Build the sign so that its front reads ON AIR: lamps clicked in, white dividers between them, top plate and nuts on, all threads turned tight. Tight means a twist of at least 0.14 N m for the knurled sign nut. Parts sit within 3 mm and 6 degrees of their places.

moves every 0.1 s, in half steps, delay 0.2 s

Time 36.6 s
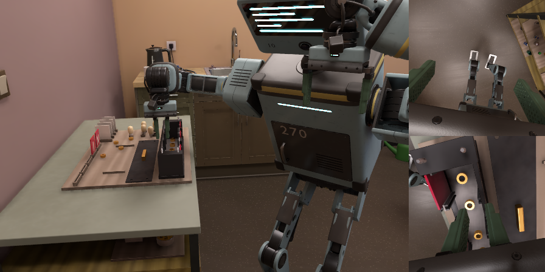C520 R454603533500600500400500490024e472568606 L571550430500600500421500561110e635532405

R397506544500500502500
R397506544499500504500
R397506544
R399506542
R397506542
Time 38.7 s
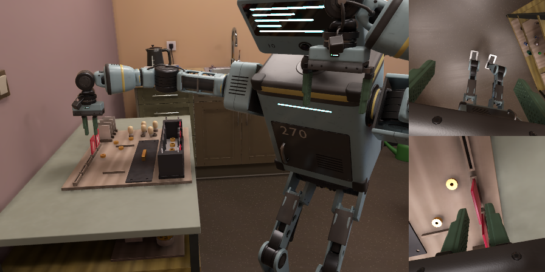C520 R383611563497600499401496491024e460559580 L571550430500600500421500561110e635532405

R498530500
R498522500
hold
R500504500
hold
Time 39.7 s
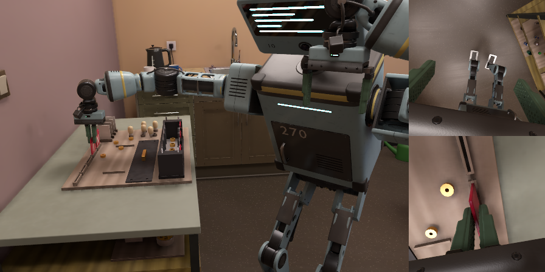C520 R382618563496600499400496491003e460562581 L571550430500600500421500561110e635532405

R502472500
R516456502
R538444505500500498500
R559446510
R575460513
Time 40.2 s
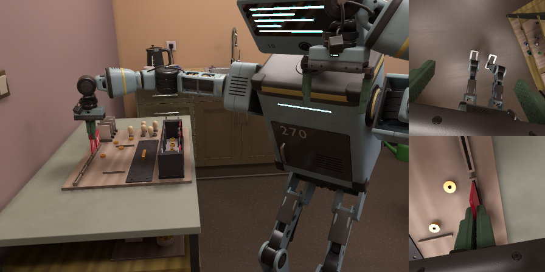C520 R385611563496600499400496491003e462559587 L571550429500600500421500561110e635532405

R587472514498500498500
R593474515
R601472516
R605472517501500496500e544542559
R605472517
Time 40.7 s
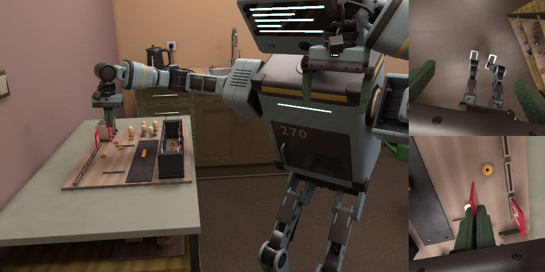C520 R407601567496600499400496491003e474570608 L571550430500600500421500561110e635532405

R593476515e539516542
R581478511e537494540
R579480511501500496500e541480542
R591478515e550480545 Le500500500
R603480516499500496500e560482547 Le500500500
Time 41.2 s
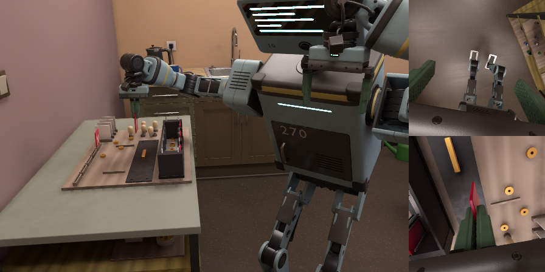C520 R432594571497600499400497491003e485573621 L571550430500600500421500561110e635532405

R609486517e566486546
R607496515501498496500e567492542
R601506514501498494500e569498540
R587512512
R563516509
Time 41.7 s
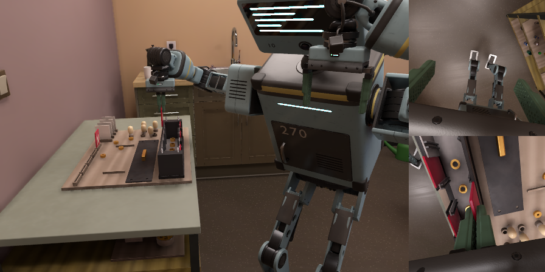C520 R459591576498600500400498491003e503571633 L571550430500600500421500561110e635532405

R538514505
R516508502
hold
hold
R500502498
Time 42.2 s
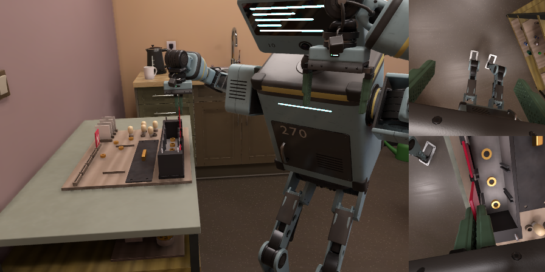C520 R471594578500600500400500491003e511572636 L571550430500600500421500561110e635532405

R500506498
R498512500
R498518500
R500520500
R500520500
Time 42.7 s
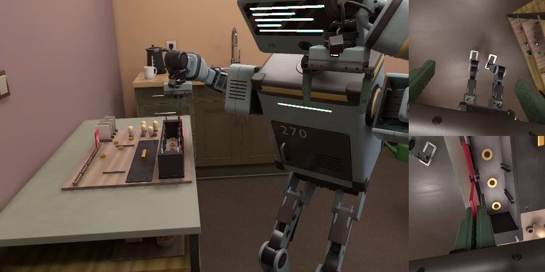C520 R471596578500600500400500491003e511573636 L571550430500600500421500561110e635532405

R500528500
R500538500
R500546500
R500548500
R500546500
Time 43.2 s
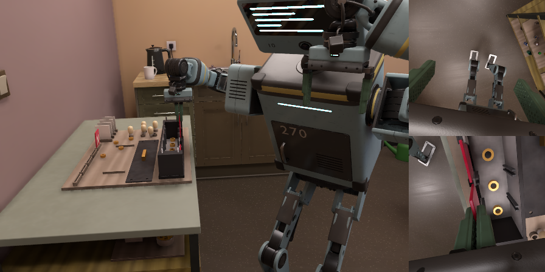C520 R471604578500600500400500491003e514575637 L571550430500600500421500561110e635532405

R500540500
R500530500e510498503
R500520500
R500510500
hold
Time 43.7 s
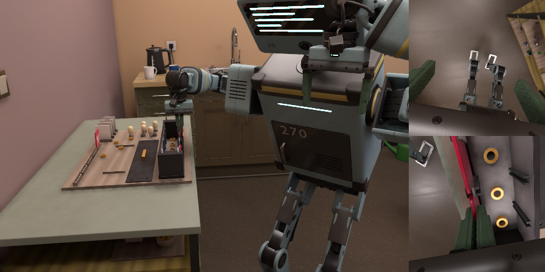C520 R471615578500600500400500491003e517575638 L571550430500600500421500561110e635532405

R500504500
hold
R500504500500500500510
R500504500500500500509
hold
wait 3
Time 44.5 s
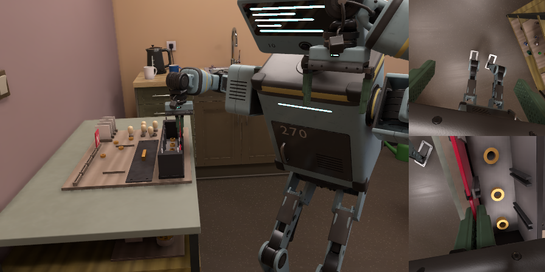C520 R471616578500600500400500491007e517575638 L571550430500600500421500561110e635532405

R500496500
R500480500
R498462500
R482446501
R461438503500502500512
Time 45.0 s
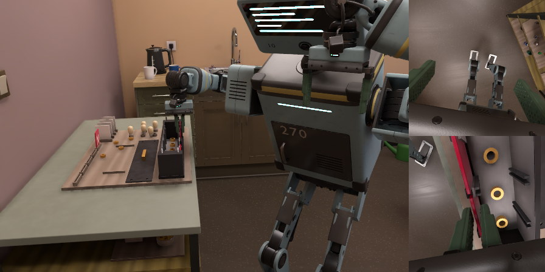C520 R471612578500600500400500491012e516575638 L571550430500600500421500561110e635532405

R429460504
R402486504500500500500
R390500507e439482473
R388502506500500502500e440482469
R388506506501500504500e440484465
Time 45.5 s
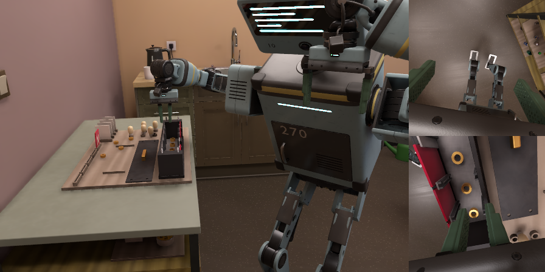C520 R451603579501600499400500491024e502572632 L571550430500600500421500561110e635532405

R388508506e439496461
R388508506e436502455
R388508506499500504500
R388510506
R388508508
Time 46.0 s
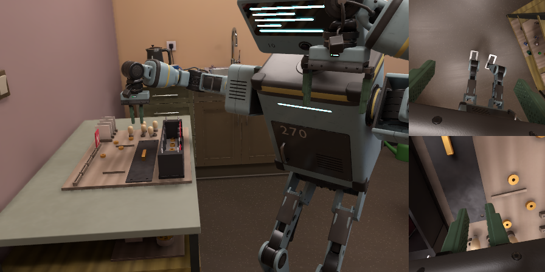C520 R421604580499600499400499491024e485569620 L571550430500600500421500561110e635532405

R394506507
R400508508501500504500
R416508506
R433506505
R443502506
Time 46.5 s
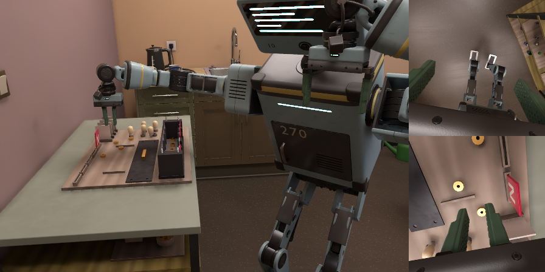C520 R394606581498600498400498491024e469565601 L571550430500600500421500561110e635532405

R447504505
R459514504
R471524504
R485518504502500502500
hold
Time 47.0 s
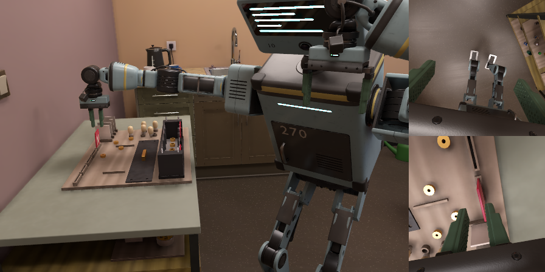C520 R382609582497600498400497491024e460562581 L571550429500600500421500561110e635532405

hold
hold
hold
hold
R498500502
hold
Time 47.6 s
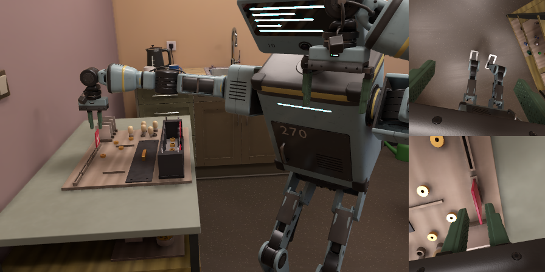C520 R381610582497600498400496491024e460562581 L571550430500600500421500561110e635532405

hold
hold
hold
R500518500
R500534500500498502500
R498540502
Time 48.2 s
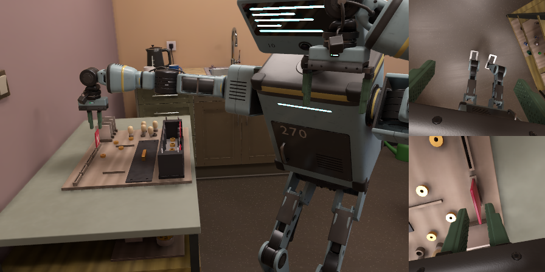C520 R381610582496600498400496491024e460563580 L571550430500600500421500561110e635532405

R498536502
R500522500e496500499
hold
R500500498
R500502500500500500476
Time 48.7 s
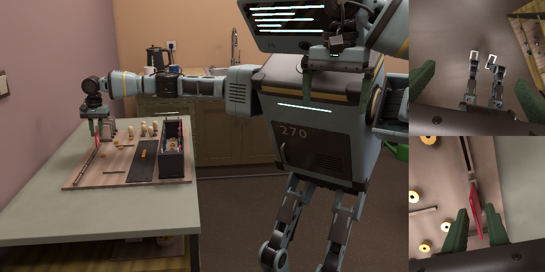C520 R381619582496600498401496491024e460564582 L571550430500600500421500561110e635531405

hold
hold
hold
R500496500
R500480500
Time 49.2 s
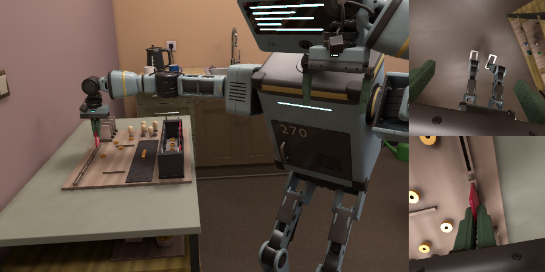C520 R381619582496600498401496491003e460565582 L571550430500600500421500561110e635531405

R504464499
R517460492
R532460488
R538462485
R550468477500500498500
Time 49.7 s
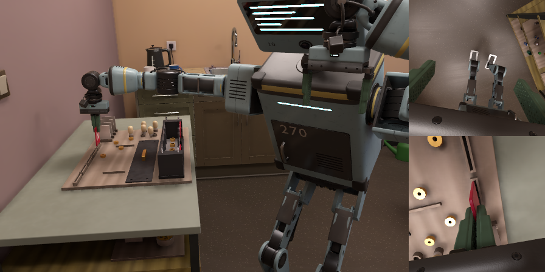C520 R383611581495600499401495491003e463562590 L571550429500600500421500561110e635531405

R563476468
R574478464
R586476460498500498500
R595474455
R597474453
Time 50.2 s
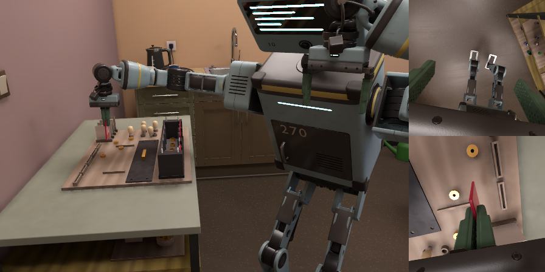C520 R400603574496600499401496491003e472566607 L571550430500600500421500561110e635531405

R597474453499500496500
R597474453
R595474455
R597474455501500496500
R597474453
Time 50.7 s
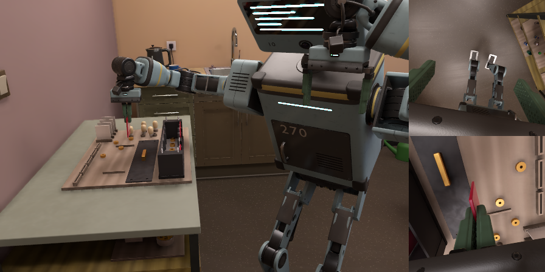C520 R426596562497600499400497491003e479570614 L571550430500600500421500561110e635531405

R597480453
R597486453
R602492452499498496500
R600498451
R593506455501500496500
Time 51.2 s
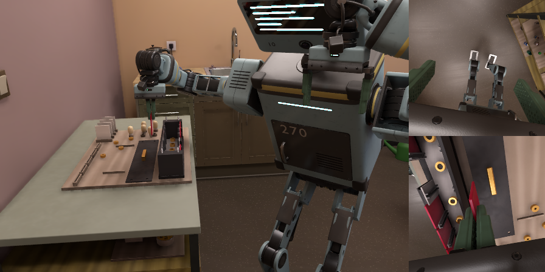C520 R452591550497600500400497491003e479571615 L571550430500600500421500561110e635531405

R582512461
R561516470499500496500
R537514481
R515508492
R505502497
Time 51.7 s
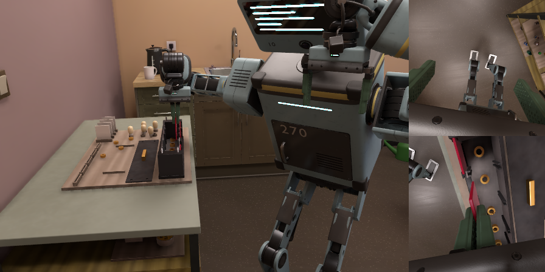C520 R473593541499600500400499491003e477569612 L571550429500600500421500561110e635531405

hold
hold
hold
R498504500502500498500
R498508502
R498512502
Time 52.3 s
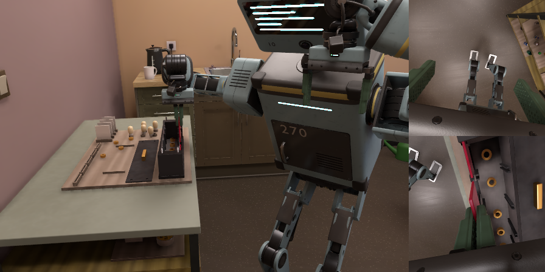C520 R474594540500600500400500491003e476569612 L571550430500600500421500561110e635531405

R500516500
R500520500500498500500
R500522500
R500528500
R500538500
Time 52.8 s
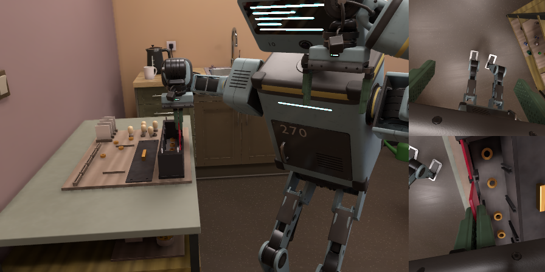C520 R474599540500600501400501490003e477570613 L571550430500600500421500561110e635531405

R500546500
R500548500
R500546500
R500540500
R500530500
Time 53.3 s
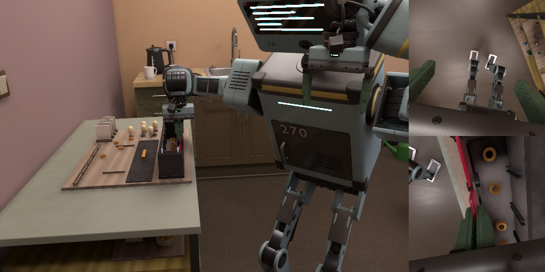C520 R474611540500600501400500490003e480573615 L571550430500600500421500561110e635531405

R500520500
R500510500
R500504500
hold
hold
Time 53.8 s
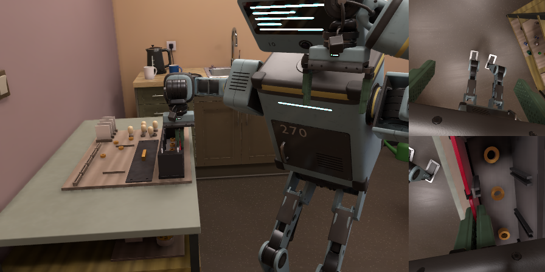C520 R474616540500600501400500490003e481574616 L571550430500600500421500561110e635531405

R498502500500500500510
R498502500500500500509
R500502500
hold
R500490500
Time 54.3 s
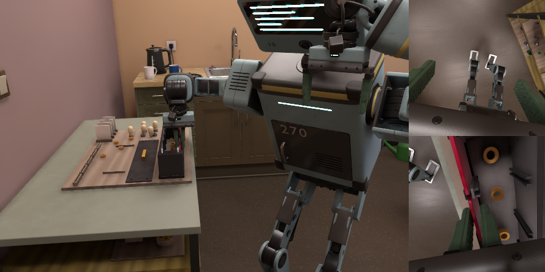C520 R474616540500600500400500490012e481574616 L571550430500600500421500561110e635531405

R500472500
R498454502500506500500
R495442509502514500500
R486450524502530500528
R476472543500552500500e525510524
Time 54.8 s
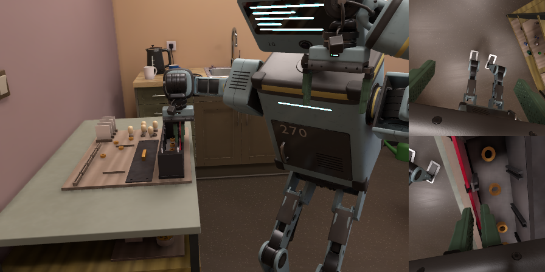C520 R473607541500600501400500495012e480573615 L571550430500600500421500561110e635531405

R470490558500566500500
R467498562500572500500e542516534
R467500560500572500500e545500539
R467500560500572500500e545492537
R465500560502572500500e540496532
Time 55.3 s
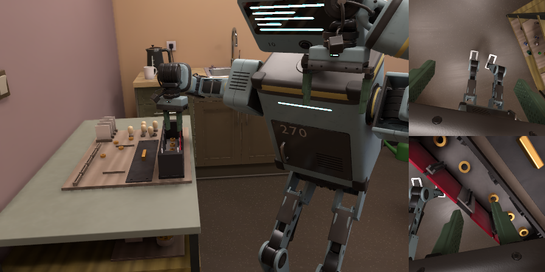C520 R466603555501600500414500552040e489576624 L571550430500600500421500561110e635532405

R466500558502572500500e535490525
R465500560500572502500e535488523
R465500560500572502500
R470500558502572500500
R468498558500572500500
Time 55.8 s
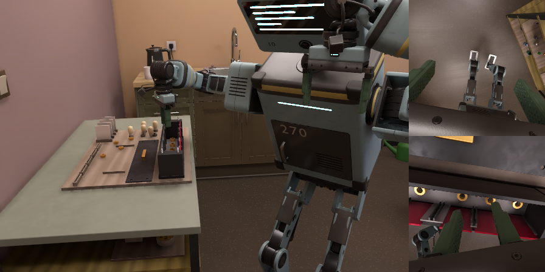C520 R456603572501600500466500594040e500574631 L571550429500600500421500561110e635532405

R465502560500572502500
R465500560502572502500
R467500560502572500500e511496506
R468500558500572500500e509492505
R468502558500572502500
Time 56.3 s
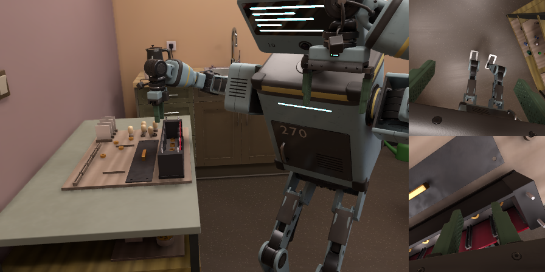C520 R447603588500600500534500594040e504575633 L571550430500600500421500561110e635532405

R467504560500572502500
R465510560502572500500
R468520558502570500500
R468528558500572500500
R467534560500572502500e500502500
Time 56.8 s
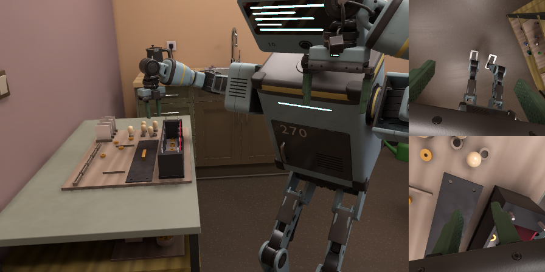C520 R438605604500600500586500552040e505575633 L571550430500600500421500561110e635531405

R473538549502558502500e500500500
R484538528502534500500e502502500
R492528513500516500500
R497512504
R500502500
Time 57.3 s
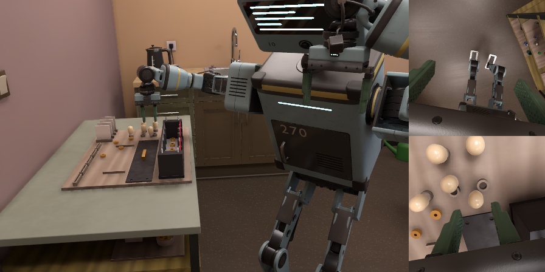C520 R432615614501600500600499510040e505576633 L571550430500600500421500561110e635531405

hold
hold
R500514500
R500528498500502502500
R500536498
R500540500
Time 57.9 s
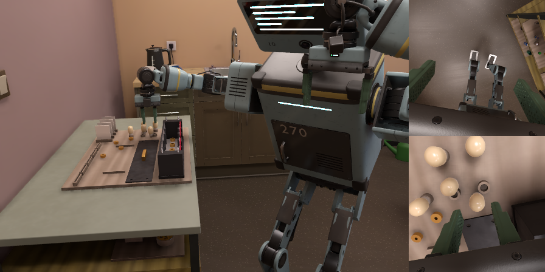C520 R432617614500600500600500510040e506577634 L571550430500600500421500561110e635531405

R500538500
R500530500500500500460
R500516500
hold
hold
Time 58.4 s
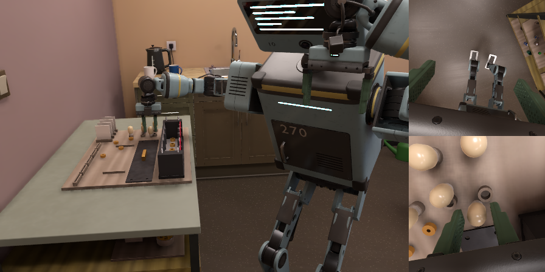C520 R432626614499600500600501509025e507579634 L571550430500600500421500561110e635531405

R500498500
R500484500
R501464496500498500500
R507442479500484500500
R516430460500468498500e490480499
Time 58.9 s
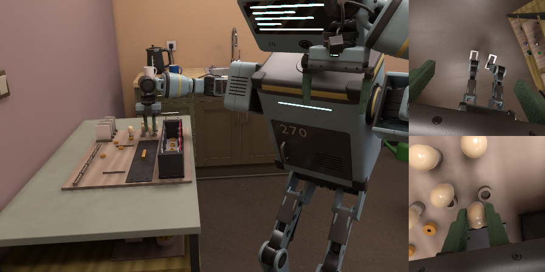C520 R432622614499600500600501509023e507578634 L571550430500600500421500561110e635531405

R523430439500454498500e490480499
R529436425500442500500
R530442419500438500500
R530446415498436500500
R530458415498436498500
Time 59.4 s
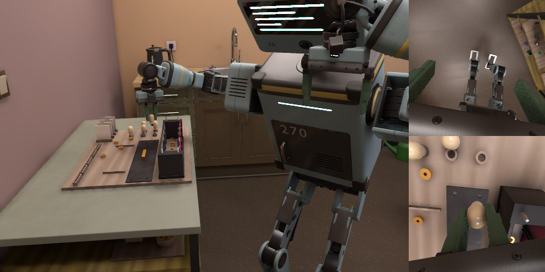C520 R439604597499600500586501552023e504575633 L571550430500600500421500561110e635531405

R532470416500434498500
R532482414500434500500
R532492416500434500500e468488481
R530498415498434500500e467486479
R530500415498436498500e461490472
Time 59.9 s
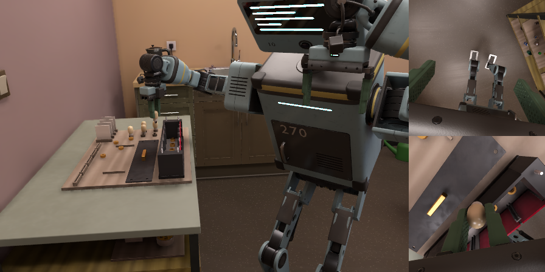C520 R448597574499600500539500592023e495573628 L571550430500600500421500561110e635531405

R530500415500436500500e458488470
R530500415500436500500
R532500416500436500500
R532500416498436500500
R532500416500434500500
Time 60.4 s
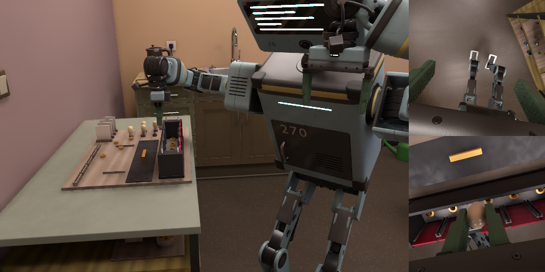C520 R456597551499600500479500598023e483569619 L571550430500600500421500561110e635531405

R530500415500434500500
R530500415500436500500
R530506419500440500500
R523528441500454498500
R515552464500470498500
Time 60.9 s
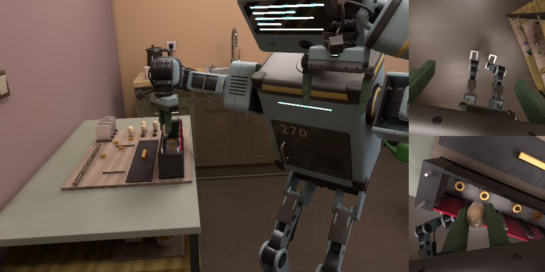C520 R465598528499600500427499568023e470564603 L571550430500600500421500561110e635531405

R506566485
R501568496498496500500
R500558502
R500542502
R500522500
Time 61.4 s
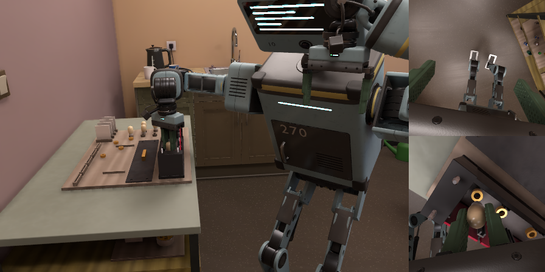C520 R467614523501600500418500557023e469565601 L571550430500600500421500561110e635531405

hold
hold
hold
R500510502
R500522502
R502526502
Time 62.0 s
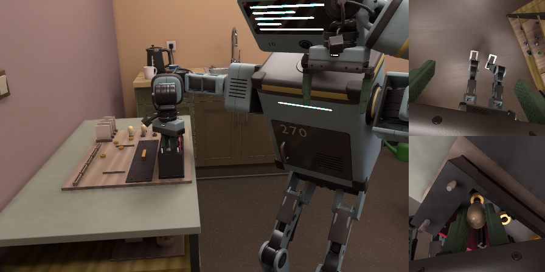C520 R467616523500600500418500557023e469565601 L571550430500600500421500561110e635531405

R502522500
R500520498
R500520500
R500520500
R500524500
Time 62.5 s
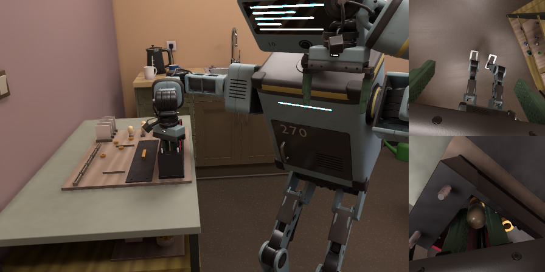C520 R467622524500600500418500557023e469566601 L571550430500600500421500561110e635531405

R500526500
hold
hold
R500510500
R500498500
R500496500
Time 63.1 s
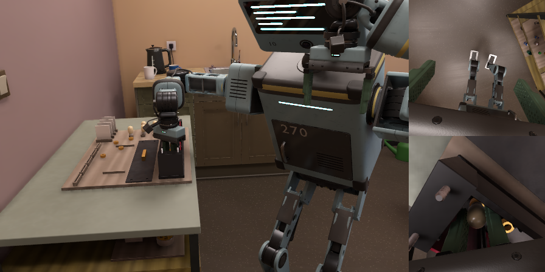C520 R467623524500600500418500557023e469566601 L571550430500600500421500561110e635531405

hold
hold
hold
R500496500500500500510
R500496500500500500506
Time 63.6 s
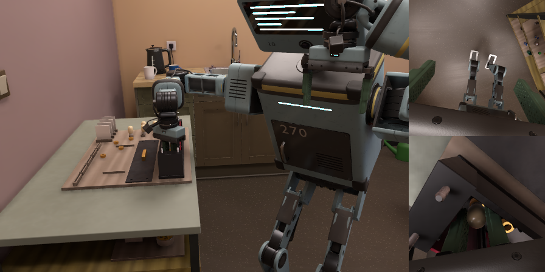C520 R467623524500600500418500557023e469566601 L571550430500600500421500561110e635531405

hold
R500498500
R500496500
R500482500
R500462500
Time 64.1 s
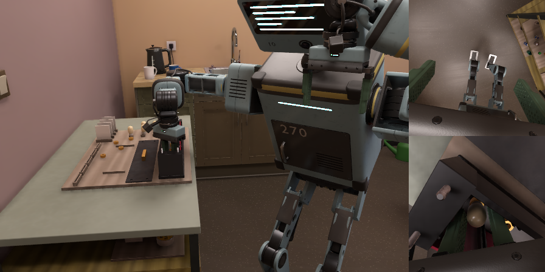C520 R467622524500600500418500557029e469566601 L571550430500600500421500561110e635531405

R500434500
R499416508
R488428539502506500500
R479454574502512498511
R472476595500514498500
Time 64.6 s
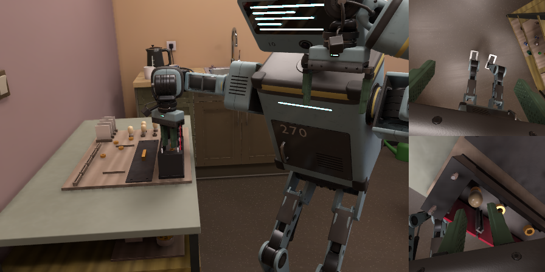C520 R466605527500600500419500558029e470565603 L571550429500600500421500561110e635531405

R469490605500514500500
R471494607502514500500
R471494603502514500500
R469494603500514500500e563520553
R469494607500514500500e567502552
